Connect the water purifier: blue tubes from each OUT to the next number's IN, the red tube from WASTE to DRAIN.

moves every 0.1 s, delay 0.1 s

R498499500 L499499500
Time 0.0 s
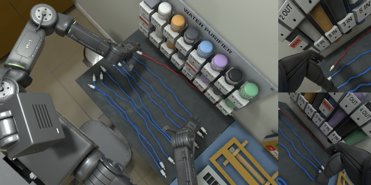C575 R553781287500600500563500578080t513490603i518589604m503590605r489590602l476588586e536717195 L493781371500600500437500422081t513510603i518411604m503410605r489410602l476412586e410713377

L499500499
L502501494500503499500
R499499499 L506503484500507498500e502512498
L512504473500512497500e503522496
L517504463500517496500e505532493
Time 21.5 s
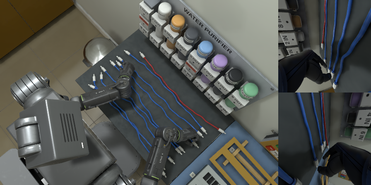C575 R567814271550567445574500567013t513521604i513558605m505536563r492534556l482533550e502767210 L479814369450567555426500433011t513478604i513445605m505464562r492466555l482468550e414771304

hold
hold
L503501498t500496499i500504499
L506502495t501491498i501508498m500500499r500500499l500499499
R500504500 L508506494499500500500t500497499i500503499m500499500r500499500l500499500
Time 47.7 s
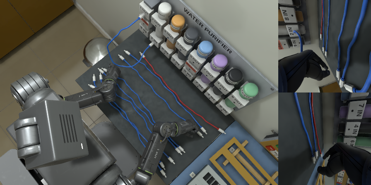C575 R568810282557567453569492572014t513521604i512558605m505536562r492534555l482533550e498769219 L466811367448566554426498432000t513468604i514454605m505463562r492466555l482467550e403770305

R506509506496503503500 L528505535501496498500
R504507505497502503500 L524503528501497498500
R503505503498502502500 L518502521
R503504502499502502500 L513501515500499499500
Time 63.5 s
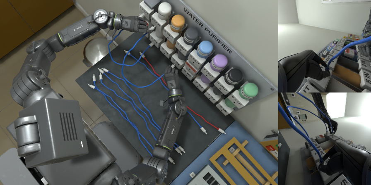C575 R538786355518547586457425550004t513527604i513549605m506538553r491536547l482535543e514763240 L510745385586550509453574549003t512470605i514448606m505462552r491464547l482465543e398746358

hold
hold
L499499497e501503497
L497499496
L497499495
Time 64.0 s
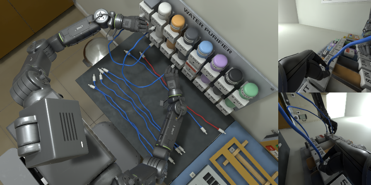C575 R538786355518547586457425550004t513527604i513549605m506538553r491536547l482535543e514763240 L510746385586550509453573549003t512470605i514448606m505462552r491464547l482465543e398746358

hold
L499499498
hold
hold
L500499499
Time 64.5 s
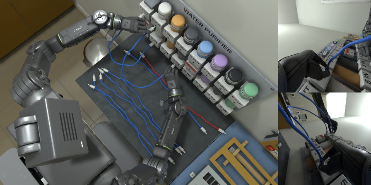C575 R538786355518547586457425550004t513527604i513549605m506538553r491536547l482535543e514763240 L509746384586550509453574549003t512470605i514448606m505462552r491464547l482465543e397746357

L501499500
L503499501t504484495
L504499501
hold
hold
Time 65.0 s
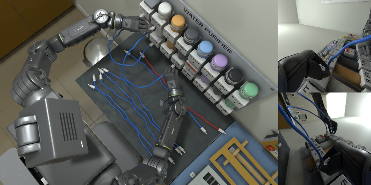C575 R538786355518547586457425550004t513527604i513549605m506538553r491536547l482535543e514763240 L510746385586549509453574549003t513470605i514448606m505462552r491464547l482465543e398746358

hold
R501499500498499502500t502516495i502486495 L501499499499501500500t503480493i502519493m500500501
R502499501497499503500t504526489i505477489m500500501r500500501 L501499500499502501500t504470486i504529486r500500501
R504499501t505532483i507471483 L503499501t506464480i506535480
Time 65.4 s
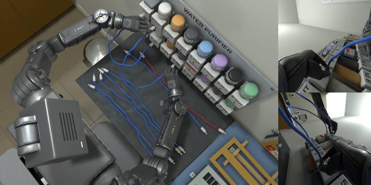C575 R538786356516549585458425551003t513527604i513549605m506538553r491536547l482535543e515763240 L511745385586550507453574549002t513470605i515448606m505462553r491464547l482465543e399746358

R505500502499499501500i507470483r500501500 L504500503501501500500i506535479
R506501503500498500500i507469482m500500499 L505501504501501499500t506464479
R507502505501498499500t504531484 L506502505501502499500m500500499r500500499
R508502505r500500499 L507502506501501499500
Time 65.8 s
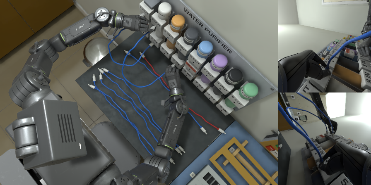C575 R538786356514550586457425550002t514529603i513549605m506538553r491536548l482535543e517762242 L511745386587549506455574550001t514469605i513448606m506462553r492464548l482465543e402746359

R508502505 L507502506
R507501504 L504501502499498501500
R507500504501500499500 L502500500498497502500t503465480
R509501506501499499500 L503501501
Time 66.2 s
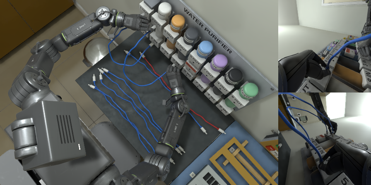C575 R539786357514549586456425549002t514528604i513549605m506538553r491536547l482535543e517761244 L512745386587549507454574550001t514469605i513448606m506462552r492464547l482465543e402746359

R511502507502498498500 L504502502
R513502508502498498500 L504502503
R514502508502499498500 L505503503
R512503508 L505503504
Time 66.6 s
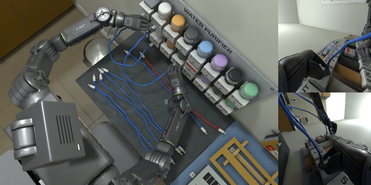C575 R541785358512546588452425546002t517529603i514550605m506538553r491536547l482535543e518759247 L512745386586550507454574549001t513469605i513448606m506462552r492464547l482465543e402746359

hold
R506503504497504502500 L506502505501501499500
R501502502494507505500 L506501506502503498500
R500502502495507505500 L507502508503503498500
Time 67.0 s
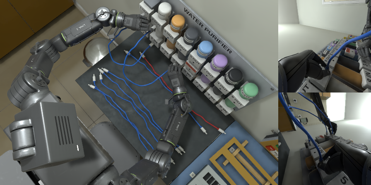C575 R541785358514548586455425549002t516529603i514550605m506538553r491536547l482535543e518760246 L512745386587549506456574550001t514469605i513448606m506462552r492464547l482465543e404746359

R502502503 L509503510503503498500
R504503504 L511503510502502498500
L511504511502501498500
R506504504 L510504510501501499500
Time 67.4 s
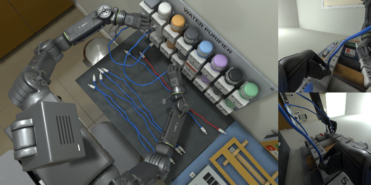C575 R540785358516550585458425552002t515528604i513549605m506538552r491536547l482535543e517761245 L513745387589546504460574554001t516469605i513449606m506462552r492464547l482465543e406746359

R505504504
R503502503 L505502503497496503500
R501501501 L501500498495493505500
R501501500 L501500497496493505500
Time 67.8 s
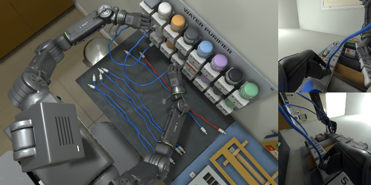C575 R540785358516550585458425552002t515528604i513549605m506538552r491536547l482535543e517761245 L513745388588547504458574553001t517469605i513448606m506462552r492464547l482465543e407746360

Rt504531484 L501500498
R501501500500500500500 L501500499499498501500
hold
Lt504465480
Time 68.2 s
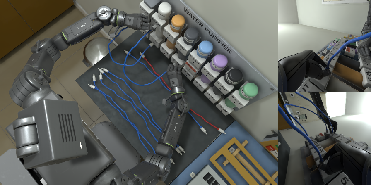C575 R540785358516550585458425552002t515528604i513549605m506538552r491536547l482535543e517761243 L513745387586550507454574549001t514469605i513448606m506462552r492464547l482465543e403746360

hold
R499500499 L500499498
R497500497499501501500t505531483 L498499496499499501500
hold
Lt506464479
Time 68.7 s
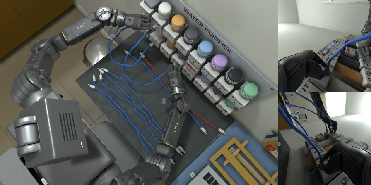C575 R540785357516551585459425552002t514528604i513549605m506538552r491536547l482535543e517761242 L513745387586550507453574548001t514469605i513448606m506462552r492464547l482465543e401745359

hold
hold
R499500498t503517493i503483493 L499499498t503480492i503519493
R499499498t501500500i500499500 L499498498t499500500i500501500
R498496493t500499500i500501500 L494496497t500501500i500499500
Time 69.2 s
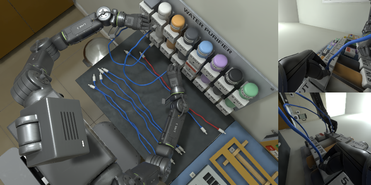C575 R540785357516551585459425553003t514528604i513550605m506538552r491536547l482535543e517762242 L513745387586550507453574548002t514469605i513448606m506462552r492464547l482465543e401745359

R496493487t500499500i500501500 L488493496t500501500i500499500
R495491483t500499499i500501499 L484491496t501501499i500498499
R495490483t501498500i500502500 L484490496t501502499i500498499
R497494488t500494500i500506500m500500502r500500502l500499503 L489493497t500508500i500495500m500500502r500502502l500501503
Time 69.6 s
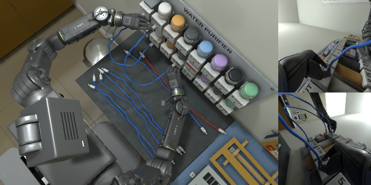C575 R539783353516551584459425553005t514526603i513552605m506538552r491536547l482535543e518762236 L509743386586551507453574548005t513472605i513446606m506462552r492464547l482465543e396744359

Rt499495501m500499506r500498505 Lt499506500i500497500m500501506r500502505
Rm500500505r500499503l501498503 Li500499500m500500505r500501504l501502503
Ri500502500m500500505r500498505l501498503 Li500501500m500501504r500500503l501502503
R500499499m499500505r500499504 Lm500500502r500500502
